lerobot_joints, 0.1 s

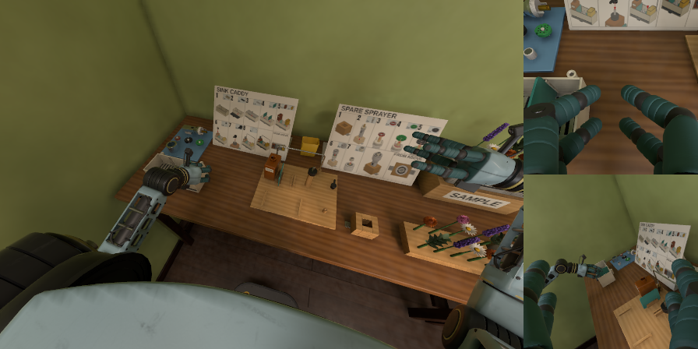R joints 17 28 22 102 -71 91 -118, 478 -249 421, 31 95 -7, 86 -31 -41, 112, tips 19 -66 131, 19 66 131, -19 66 131, -19 -66 131. L joints -20 28 11 122 25 -56 95, 477 352 149, 73 0 -69, -2 -100 -3, 18, tips 19 17 131, 19 -17 131, -19 -17 131, -19 17 131. Torso joints 865. Base. Camera 124 18 696, 58 15 -80, 25 -97 0
{"right_j1.pos": 16.6, "right_j2.pos": 28.0, "right_j3.pos": 22.1, "right_j4.pos": 102.4, "right_j5.pos": -71.5, "right_j6.pos": 90.9, "right_j7.pos": -118.4, "right_grip.pos": 100, "right_thumb_x.pos": 18.6, "right_thumb_y.pos": -65.9, "right_thumb_z.pos": 131.2, "right_index_x.pos": 18.6, "right_index_y.pos": 65.7, "right_index_z.pos": 131.2, "right_middle_x.pos": -18.6, "right_middle_y.pos": 65.7, "right_middle_z.pos": 131.2, "right_ring_x.pos": -18.6, "right_ring_y.pos": -65.7, "right_ring_z.pos": 131.2, "left_j1.pos": -20.3, "left_j2.pos": 27.8, "left_j3.pos": 11.0, "left_j4.pos": 121.7, "left_j5.pos": 25.2, "left_j6.pos": -56.1, "left_j7.pos": 94.9, "left_grip.pos": 16, "left_thumb_x.pos": 18.8, "left_thumb_y.pos": 17.2, "left_thumb_z.pos": 131.3, "left_index_x.pos": 18.6, "left_index_y.pos": -17.3, "left_index_z.pos": 131.1, "left_middle_x.pos": -18.6, "left_middle_y.pos": -16.7, "left_middle_z.pos": 130.8, "left_ring_x.pos": -18.6, "left_ring_y.pos": 16.7, "left_ring_z.pos": 131.0, "t1.pos": 865.0, "forward.pos": 0.0, "left.pos": 0.0, "turn_left.pos": 0.0}

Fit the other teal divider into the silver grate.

{"right_j1.pos": 16.5, "right_j2.pos": 28.0, "right_j3.pos": 22.1, "right_j4.pos": 102.3, "right_j5.pos": -71.5, "right_j6.pos": 90.9, "right_j7.pos": -118.5, "right_grip.pos": 100, "right_thumb_x.pos": 18.6, "right_thumb_y.pos": -65.8, "right_thumb_z.pos": 131.2, "right_index_x.pos": 18.6, "right_index_y.pos": 65.7, "right_index_z.pos": 131.2, "right_middle_x.pos": -18.6, "right_middle_y.pos": 65.7, "right_middle_z.pos": 131.2, "right_ring_x.pos": -18.6, "right_ring_y.pos": -65.7, "right_ring_z.pos": 131.2, "left_j1.pos": -13.5, "left_j2.pos": 22.3, "left_j3.pos": 0.6, "left_j4.pos": 122.3, "left_j5.pos": 13.4, "left_j6.pos": -61.3, "left_j7.pos": 100.7, "left_grip.pos": 16, "left_thumb_x.pos": 18.8, "left_thumb_y.pos": 16.8, "left_thumb_z.pos": 130.9, "left_index_x.pos": 18.6, "left_index_y.pos": -16.9, "left_index_z.pos": 131.1, "left_middle_x.pos": -18.6, "left_middle_y.pos": -16.0, "left_middle_z.pos": 130.7, "left_ring_x.pos": -18.6, "left_ring_y.pos": 16.8, "left_ring_z.pos": 131.0, "t1.pos": 865.6, "forward.pos": 0.1, "left.pos": 0.0, "turn_left.pos": 0.0}
